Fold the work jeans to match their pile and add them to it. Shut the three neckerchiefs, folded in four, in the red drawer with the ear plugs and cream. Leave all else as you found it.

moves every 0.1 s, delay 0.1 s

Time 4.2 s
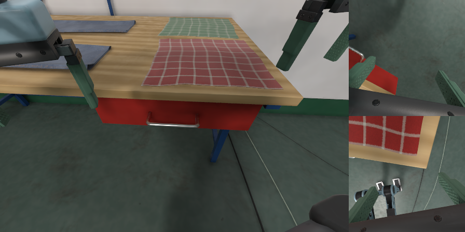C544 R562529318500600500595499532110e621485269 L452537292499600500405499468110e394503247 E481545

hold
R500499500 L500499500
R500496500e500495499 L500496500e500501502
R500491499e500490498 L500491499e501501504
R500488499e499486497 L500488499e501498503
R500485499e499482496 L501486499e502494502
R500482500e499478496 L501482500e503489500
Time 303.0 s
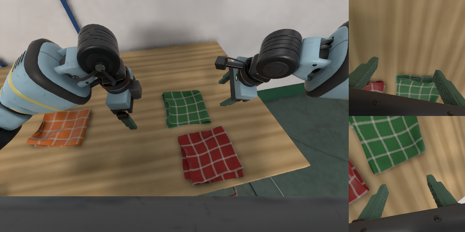C554 R543591342481590538502461592070e620535280 L468591321506599511494490599100e398565286 E500555

B441480518
B438479519
B435478520
B435477521
B434477521
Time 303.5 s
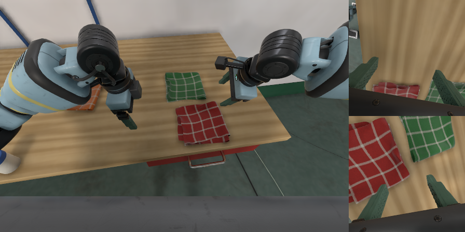C554 R542591342481590539502461592070e620535281 L468591321506599511494490599100e398565286 E500555

B435477520
B436478520
B438479519
B441480518
B445482517
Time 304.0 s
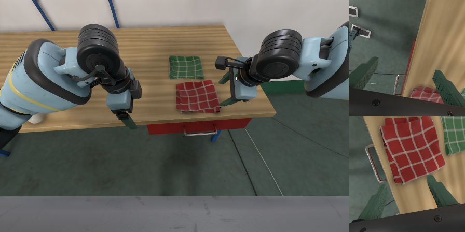C554 R542591342481590539502461592070e620535281 L468591321506599511494489599100e398565286 E500555

L500500501 B451484516
B457485514
B463487512
B470490509
B476493507
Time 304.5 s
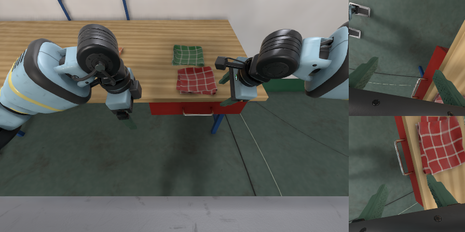C554 R542591342481590539502461592070e619535283 L467591321506599511494489599100e398565289 E500555

B483495505
B492497503
hold
hold
hold
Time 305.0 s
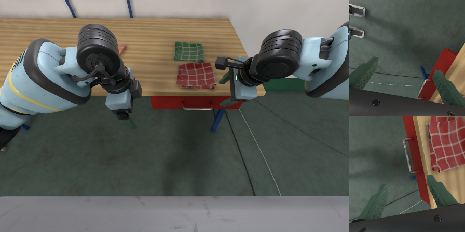C554 R542591342481590539502461592070e619535283 L467591321506599511494489599100e398565290 E500555

hold
hold
hold
hold
R497508500504501498470
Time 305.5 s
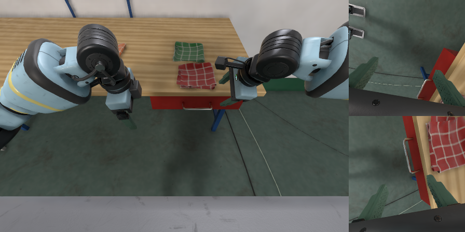C554 R542591342481590539502461592070e619535283 L468591321506599511494490599100e398565290 E500555

R493516500508502496500
R490524501512503495500
R488529502515504494500
R489531503515504494500
R490531504515504494500
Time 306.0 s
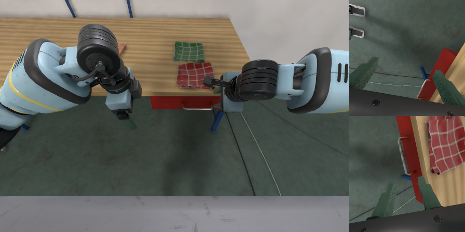C554 R538602342491582556502443582040e613543288 L468591321506599511494490599100e398565290 E500555

R491533504515504494500e479526512
R491535505515503496500e478527510
R492535510513501498500
R493535514511500499500
R494535517511500500500
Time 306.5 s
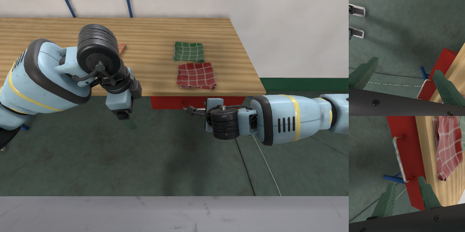C554 R533621346500565576500424565040e603559293 L468591321506599511494490599100e398565290 E500555

R495533518510500500500
R496529518508500500500
R497525516507500500500e486517500
R499518512505500500500
R499512509503500500500
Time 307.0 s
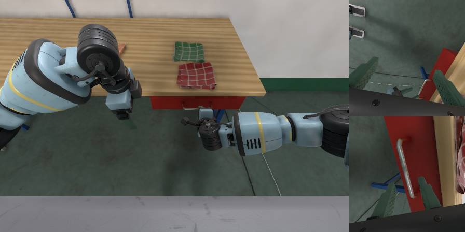C554 R531637355500552585500415552040e595570292 L468591321506599511494490599100e398565290 E500555

R500506505502500500500
hold
hold
hold
R500503506
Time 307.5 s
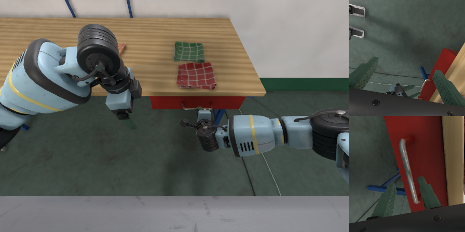C554 R531639357500550587500413550040e594572292 L468591321506599511494490599100e398565290 E500555

R500506513
R500507516
R500507516
R500507516
R500507516
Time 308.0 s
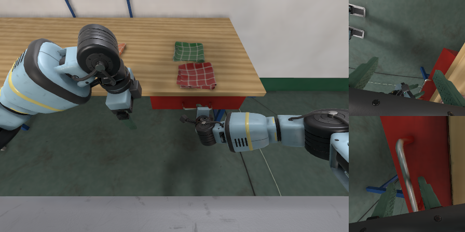C554 R531643365500550587500413550040e590574293 L468591321506599511494490599100e398565290 E500555

R500506513e492500503
R500504508
R500501504
R500500501
hold
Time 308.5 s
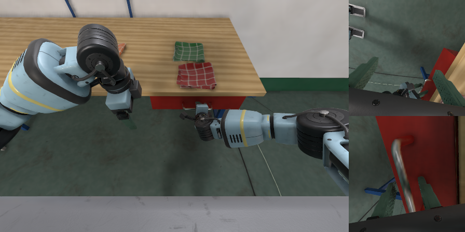C554 R531645369500550587500413550040e587574294 L468591321506599511494490599100e398565290 E500555

hold
R500500500500500500495
hold
R500500500500500500495
hold
R500500500500500500495
hold
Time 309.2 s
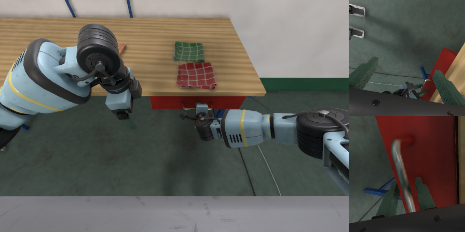C554 R531645369500550587500413550025e587574294 L468591321506599511494490599100e398565290 E500555

R500500500500500500495
hold
R500500500500500500495
hold
R500500500500500500495
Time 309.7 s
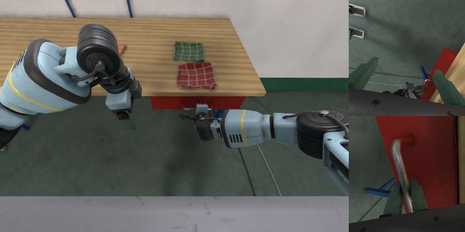C554 R531645369500550587500413550015e587574294 L468591321506599511494490599100e398565290 E500555

hold
R500501500500500500496
hold
hold
hold
R500501494
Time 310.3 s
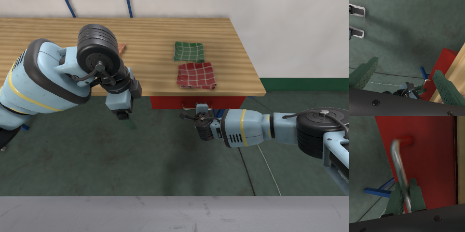C554 R531644370500550587499413550012e587574294 L468591321506599511494490599100e398565290 E500555

R500501487
R500501480
R500501475
R500501474e509501496
R500501474e508501496
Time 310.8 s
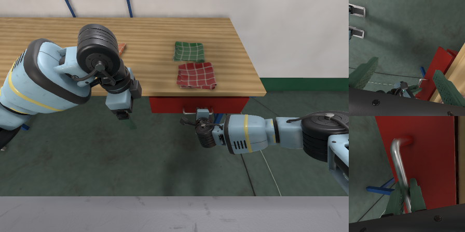C554 R531644360500549587499413549012e591574292 L468591321506599511494490599100e398565290 E500555

R500501474e508502495
R500501474e508503495
R501500475e507504495
R501500475e507504495
R501500475e506504495
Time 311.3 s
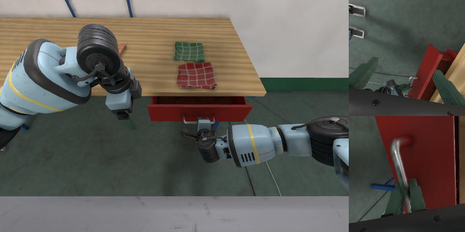C554 R531645347500549587499413549012e595576289 L468591321506599511494490599100e398564290 E500555

R501500474e506505494
R501500474e505505494
R501500475499501501500e505505495
R501500475e505505495
R501500474e504505494
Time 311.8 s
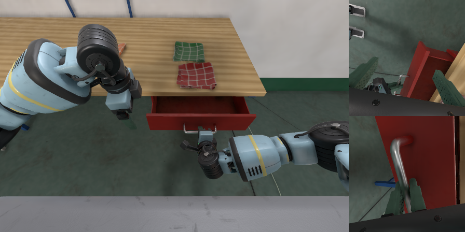C554 R531645334500550587499413550012e597579287 L468591321506599511494490599100e398565290 E500555

R501500474e504506494
R501500475e504506494
R501500477e503506495
R501500481e503505496
R501500486e502503497
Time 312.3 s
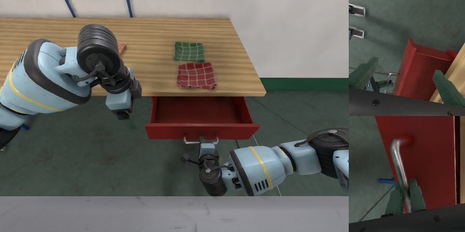C554 R531645322500550587499413550012e598582284 L468591321506599511494490599100e398565290 E500555

R502500490
R502500494
hold
hold
R501500491
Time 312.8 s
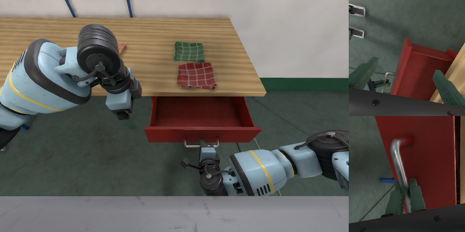C554 R531645320500550587499413550012e598582284 L468591321506599511494490599100e398565290 E500555

R502500484
R502500481
R502500482
R502500483
R502500483
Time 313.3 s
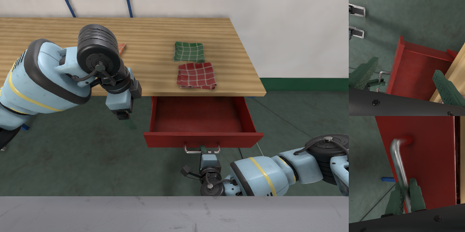C554 R531645312500550587499413550012e598586282 L468591321506599511494490599100e398565290 E500555

R502500482e500504497
R502500482
R502500482e504509490
R502499483e507512485
R502499489e506509489
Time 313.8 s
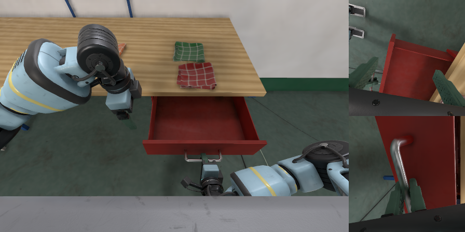C554 R531645303500550587499413550012e598590278 L468591321506599511494490599100e398565290 E500555

Re504503495
R502499499
hold
R502499498
R502499495
R502499490
R502499488500501502500
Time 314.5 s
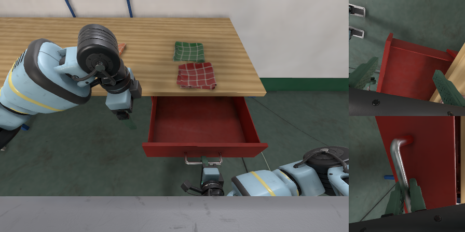C554 R531645301500550587499413550012e599591276 L468591321506599511494490599100e398565290 E500555

R502499488e504507491
R502499488e505508488
R502499488e505508488
R502499488e505508488
R502499488e505508488
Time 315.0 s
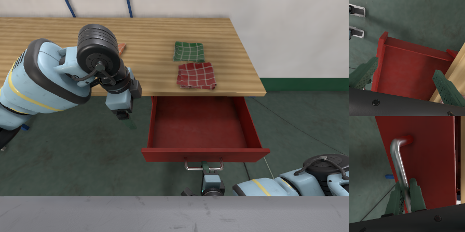C554 R531645295500550587499413550012e600595271 L468591321506599511494490599100e398565290 E500555

R502499488e504507488
R502499489e504506488
R502499492
hold
hold
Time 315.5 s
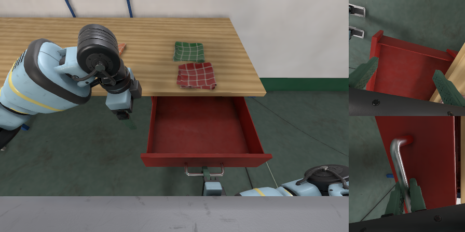C554 R530645291500550587499413550012e601598267 L468591321506599511494490599100e398565290 E500555

R503499498500501502528
hold
hold
R499500501
R499500501500500500500
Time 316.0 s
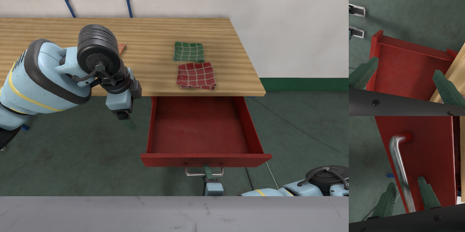C554 R531645291500550587500413550040e601598267 L467591321506599511494490599100e398565290 E500555

hold
hold
R500495491500500500506e502505491 L500500500500500500460
R500490482499500500500e504510483 L500500500500500500460
R500487479496500500500e505510482 L500500500500500500460
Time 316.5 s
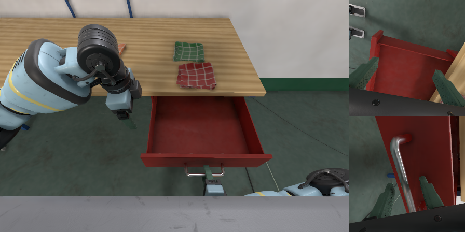C554 R531643287500551586500414551046e602600263 L468591321506599511494490599085e398565290 E500555

R498487481492500499500e501507489 L500500501499501500469e498493501
R495492488487501498500 L500500503e496490501
R491496494483501498500 L499500504499501500500e497491501
R489497497482501498500 L499501504498501499500e499496501
R488496498481501498500 L499502505498501499500e501499501
